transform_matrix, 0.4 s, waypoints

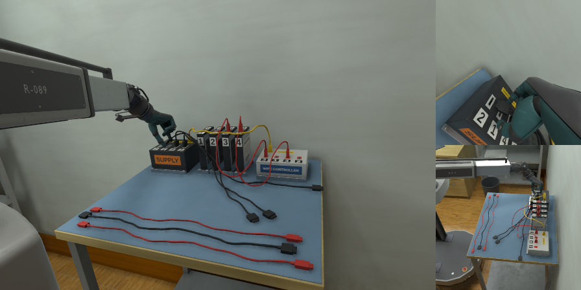R 818 199 107, 5 -30 -95, 100 0 5, 18, tips 15 22 122, 15 73 123, 6 36 87, -8 32 78, -18 32 70. Base. Camera 1 -329 386, 88 35 -31, 34 -94 -9
matrix: 0.016 0.999 0.051 0.818 0.955 -0.001 -0.296 0.199 -0.296 0.053 -0.954 0.107; gripper: 0.018; thumb: 0.015 0.022 0.122; index: 0.015 0.073 0.123; middle: 0.006 0.036 0.087; ring: -0.008 0.032 0.078; little: -0.018 0.032 0.070
base: 0.000 0.000 0.000

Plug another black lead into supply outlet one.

matrix: 0.010 1.000 0.004 0.818 0.998 -0.009 -0.063 0.186 -0.063 0.005 -0.998 0.109; middle: 0.006 0.036 0.086; ring: -0.009 0.031 0.077; little: -0.017 0.032 0.070
